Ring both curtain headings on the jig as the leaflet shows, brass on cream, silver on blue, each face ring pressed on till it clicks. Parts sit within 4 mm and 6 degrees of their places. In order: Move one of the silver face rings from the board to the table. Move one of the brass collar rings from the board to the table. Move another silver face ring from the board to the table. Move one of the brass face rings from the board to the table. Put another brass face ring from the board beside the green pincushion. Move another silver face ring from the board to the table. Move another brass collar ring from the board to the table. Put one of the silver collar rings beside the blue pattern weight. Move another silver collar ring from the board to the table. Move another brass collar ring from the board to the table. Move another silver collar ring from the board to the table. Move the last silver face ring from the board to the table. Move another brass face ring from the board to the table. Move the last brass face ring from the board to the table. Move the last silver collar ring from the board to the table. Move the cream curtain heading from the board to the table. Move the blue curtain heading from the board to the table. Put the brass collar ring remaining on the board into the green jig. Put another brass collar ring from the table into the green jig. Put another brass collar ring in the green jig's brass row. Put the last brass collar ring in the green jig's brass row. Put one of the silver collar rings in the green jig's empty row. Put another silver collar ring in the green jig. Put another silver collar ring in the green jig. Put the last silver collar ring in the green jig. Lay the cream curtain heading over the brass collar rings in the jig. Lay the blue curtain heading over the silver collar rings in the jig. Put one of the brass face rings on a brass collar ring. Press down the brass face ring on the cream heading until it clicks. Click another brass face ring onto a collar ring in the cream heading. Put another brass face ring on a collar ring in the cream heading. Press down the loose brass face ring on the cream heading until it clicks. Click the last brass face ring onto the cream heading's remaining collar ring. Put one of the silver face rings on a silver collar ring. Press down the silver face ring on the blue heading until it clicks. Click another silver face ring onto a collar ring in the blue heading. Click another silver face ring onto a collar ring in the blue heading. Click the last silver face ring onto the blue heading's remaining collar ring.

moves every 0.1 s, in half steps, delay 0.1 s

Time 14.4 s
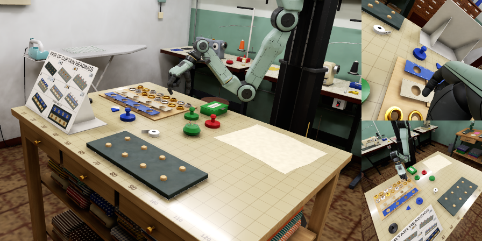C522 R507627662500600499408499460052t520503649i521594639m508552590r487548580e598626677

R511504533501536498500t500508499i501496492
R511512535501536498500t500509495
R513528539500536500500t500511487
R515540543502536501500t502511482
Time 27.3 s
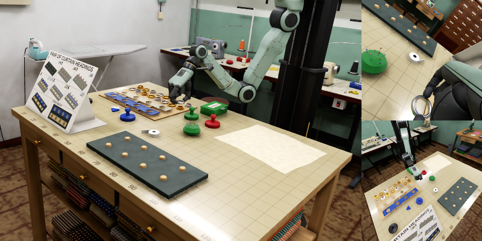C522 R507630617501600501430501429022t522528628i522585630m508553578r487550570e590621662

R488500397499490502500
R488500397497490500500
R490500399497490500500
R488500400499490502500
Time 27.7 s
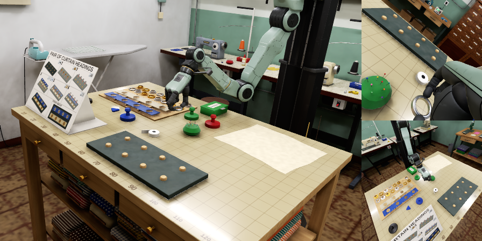C522 R505630594501600501436501423022t522528628i522585630m508553578r487550570e584616651

R487500399499490502500
R488500397497490500500
R490500399496490502500
R490500399498490503500
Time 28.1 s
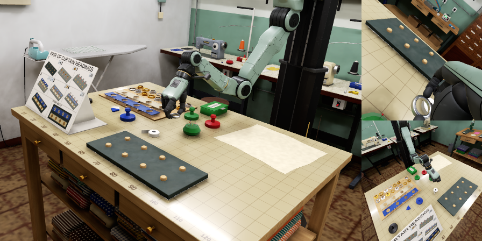C522 R502630571501600501442502418022t522528628i522585630m508553578r487550570e578609640

R488502400499490502500
R488512407499490502500
R490528421498492503500
R494550454496496502500
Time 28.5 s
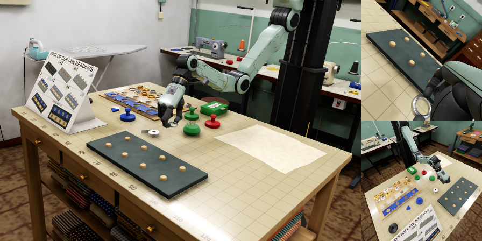C522 R500632550501600502449502414022t522528628i522585630m508553578r487550570e574599628

R498564486
R499566502
R499560502499500502500
R499548502
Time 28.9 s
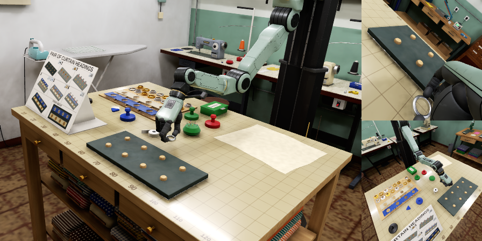C522 R499645546501600501450501414022t522528628i522585630m508553578r487550570e575600629

R500532500
R499516502
R500504503
hold
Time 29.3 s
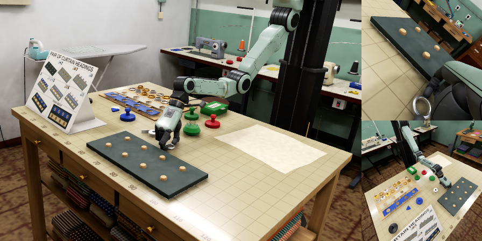C522 R499651546500600501450501414022t522528628i522585630m508553578r487550570e575601629

hold
Rr500501499
R500498500t500501500i500499500r500501500
Rt500499500i500501500r500499500
R500498500r500499501
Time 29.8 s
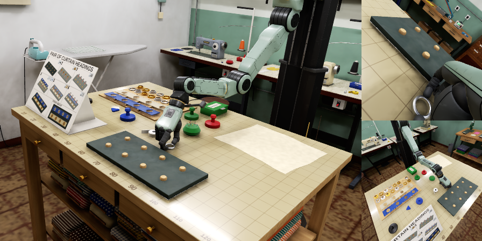C522 R499651546500600500450500414023t522528629i522585630m508553578r487551569e576601629

R500496500t500499500i500501500
R500490500t500498500i500501500
R500462500t500496500i500504500m500499504r500499503
R500430503m500500507r500499506
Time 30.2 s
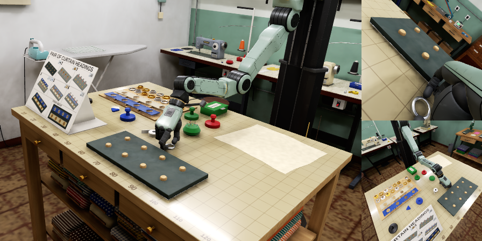C522 R499649546500600500450500414025t522526628i522587630m508553578r487550570e575601629

R499412519500504500500m500500507r500499507
R499416542500508500500m500500507r500500506
R500446572501514498500m500499505
R501478594501518498500r500500502
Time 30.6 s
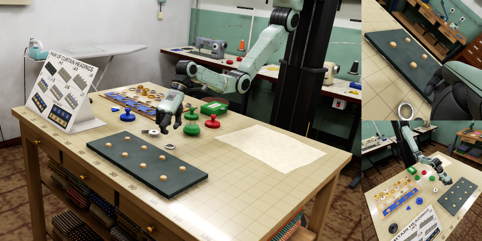C522 R499631552499600500446499416029t522523628i522590630m508553587r487549578e576603633

R500494606501520498500m500500502
R501500607501520498500
R501502607501520498500
R501502607502520497500
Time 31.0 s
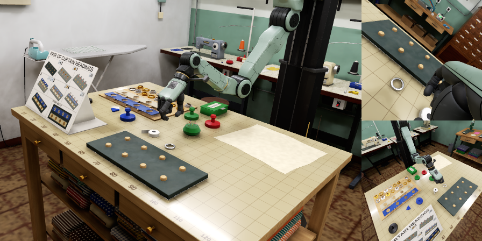C522 R499630575499600499434499425029t522523628i522590630m508552590r487549579e581612645

R500502609504520498500
R501502607503520500500
R501502607501520498500
R501500607501520498500
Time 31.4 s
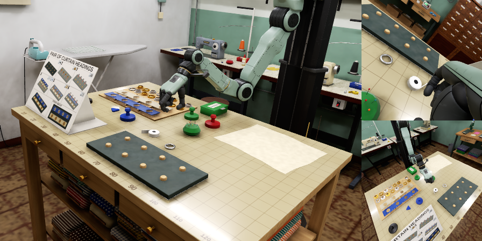C522 R500629599499600499423499436029t522523628i522590630m508552590r487549579e587618656

R500500609503520500500
R500502609503520500500
R500502606501520498500
R501502607502522497500
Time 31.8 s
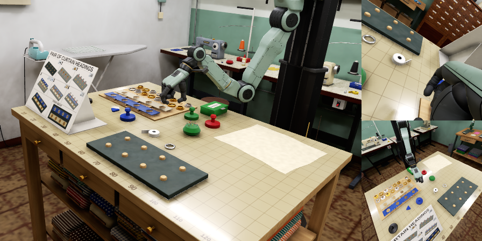C522 R500629626499600499413499450029t522523628i522590630m508552590r487549579e591622665

R500500609503522500500
R501502607503520500500
R501502607501520498500
R501502607501520498500
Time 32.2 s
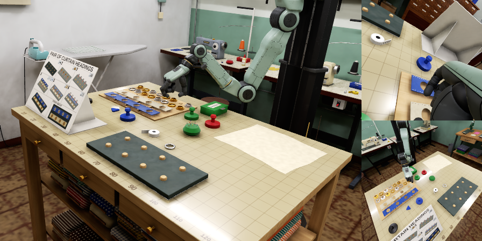C522 R500629650500600499406499465029t522523628i522590630m508552590r487549579e595624672

R500504606503520500500
R500508606503520500500
R501520604501520498500
R501530597501520498500
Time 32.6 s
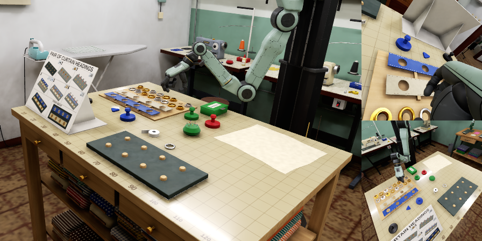C522 R500631670500600499403500478029t522523628i522590630m508552590r487549579e598625679

R500536582503516500500
R501534560502512501500
R501522533
hold
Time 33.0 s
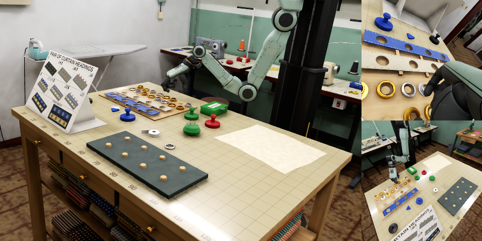C522 R501638687500600499401500489029t522523628i522590630m508552590r487549579e602627682

hold
hold
R498526499503500500500
R498552499
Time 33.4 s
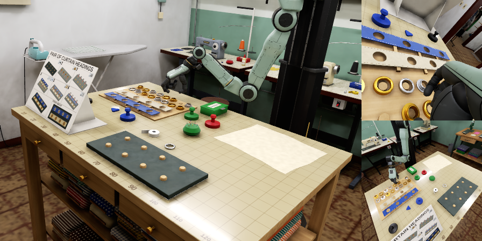C522 R500640687500600500401500489029t522523628i522590630m508552590r487549579e603627681

R498552499
R500540500
R500522500
hold
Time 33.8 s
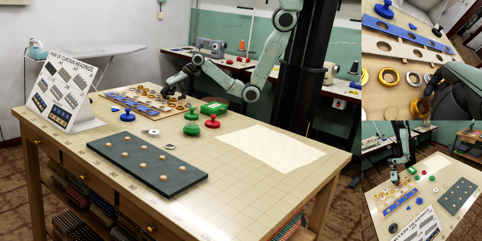C522 R500649687500600501401501489029t522523628i522590630m508552590r487549579e606628681

Ri499500501
hold
Rt500501500i500499501
Rt500504500i500495500
hold
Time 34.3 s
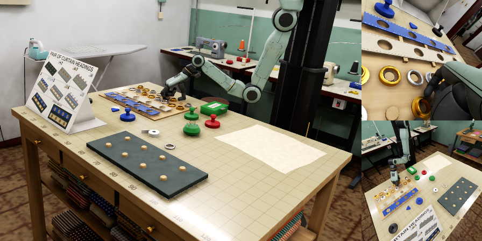C522 R500649687500600501401500489027t522524628i522588630m508552590r487549579e606628681

Rt500505500i500495500
Rt500504500i500495500
hold
Rt500499500i500499500m500500499
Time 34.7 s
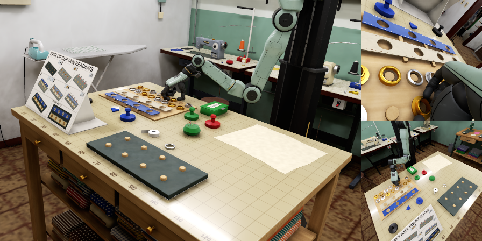C522 R500649687500600501401500489022t522527629i523584630m508552590r487549579e606628681

Rt500502499i500497499m500500497r500500497
R500496500m500500496r500500496
R500464500t501504499i501497499m500500496
R501428496t501504499i501496499m500500496r500500497
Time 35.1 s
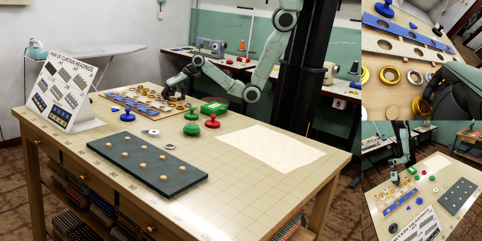C522 R500646687500600501401500489021t522528629i523584630m508553586r487549576e605628681

R503414475t501505499i501495499m500500496r500500497
R504420451m500500496r500500497
R506446420m500500496r500501497
R510478398m500500496r500501497
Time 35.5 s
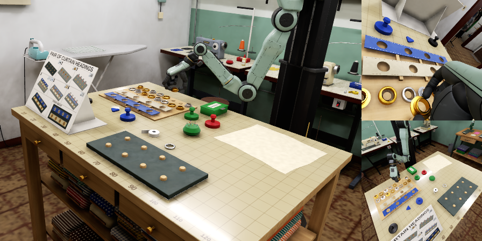C522 R502630673500600501401500489021t523528629i523583631m508553580r487549572e599626679

R510494391
R512500392498502499500m500501497r500501497
R512500392
R512500392
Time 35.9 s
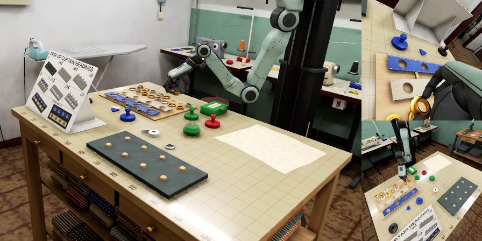C522 R504630652500600501401500490022t523528629i523583631m508554577r487550569e599626671

R512500392r500501499
R512500392
R512500392
R512502392
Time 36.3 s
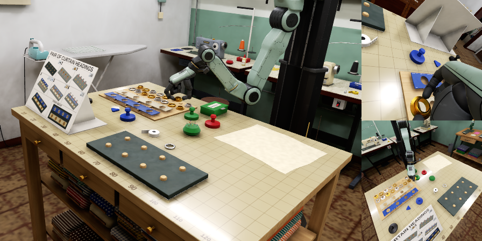C522 R506630628500600501401501490022t523528629i523583631m508554576r487551568e598625662

R510502394499500502500
R510500394
R512500392
R512500392
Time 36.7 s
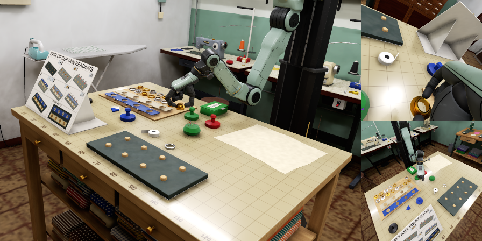C522 R509630604500600501400500490022t523528629i523583631m508554576r487551568e596622651

R512500392
R513500393500502500500
R512500395
R510500394
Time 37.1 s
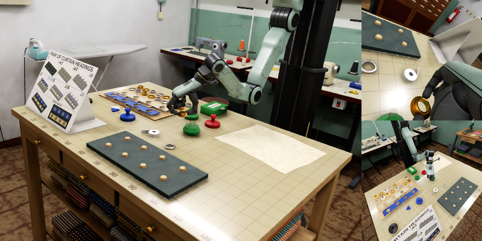C522 R512630576500600502400500491022t523528629i523583631m508554576r487551568e593616638

R510508398497500500500
R510522411
R507546443
R504566478
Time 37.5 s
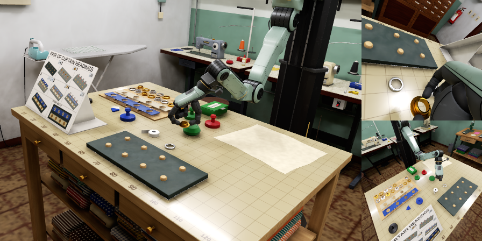C522 R513638560500600502400501491022t523528629i523583631m508554576r487551568e593611629

R500570497
R499564502
R499550504
R500536503
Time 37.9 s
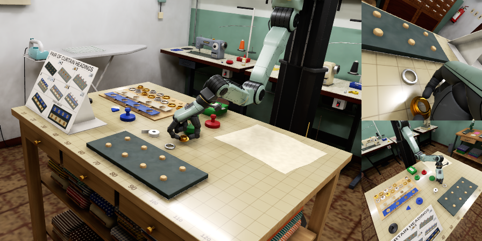C522 R513650560500600501400500491022t523528629i523583631m508554576r487551568e595613631

R500520503
hold
hold
hold
